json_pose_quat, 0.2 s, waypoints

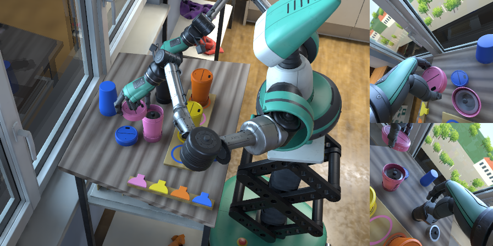R 480 -50 195, 5 -2 -100, 94 33 4, 15, tips 15 32 124, 24 62 125, 6 62 125, -10 40 64, -21 40 59. L 539 180 205, 0 0 -100, -87 -50 0, 74, tips 15 -4 125, 23 -92 125, 5 -93 125, -10 -42 56, -22 -42 50. Base. Camera 173 1259 1333, 12 -68 -72, -97 -23 5
{"right": {"position": [0.480, -0.050, 0.195], "rotation": [0.026, 0.577, 0.816, 0.009], "gripper": 0.015, "thumb": [0.015, 0.032, 0.124], "index": [0.024, 0.062, 0.125], "middle": [0.006, 0.062, 0.125], "ring": [-0.010, 0.040, 0.064], "little": [-0.021, 0.040, 0.059]}, "left": {"position": [0.539, 0.180, 0.205], "rotation": [0.000, 0.866, -0.501, 0.001], "gripper": 0.074, "thumb": [0.015, -0.004, 0.125], "index": [0.023, -0.092, 0.125], "middle": [0.005, -0.093, 0.125], "ring": [-0.010, -0.042, 0.056], "little": [-0.022, -0.042, 0.050]}, "base": [0.000, 0.000, 0.000]}

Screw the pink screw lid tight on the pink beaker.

{"right": {"position": [0.475, -0.094, 0.205], "rotation": [0.025, 0.577, 0.817, 0.005], "gripper": 0.014, "thumb": [0.016, 0.032, 0.124], "index": [0.024, 0.061, 0.125], "middle": [0.006, 0.061, 0.125], "ring": [-0.010, 0.040, 0.066]}, "left": {"position": [0.520, 0.149, 0.205], "rotation": [0.002, 0.940, -0.342, -0.004], "gripper": 0.060, "thumb": [0.020, -0.062, 0.109], "index": [0.021, -0.059, 0.122], "middle": [0.005, -0.062, 0.119], "ring": [-0.010, -0.041, 0.057], "little": [-0.021, -0.041, 0.051]}}
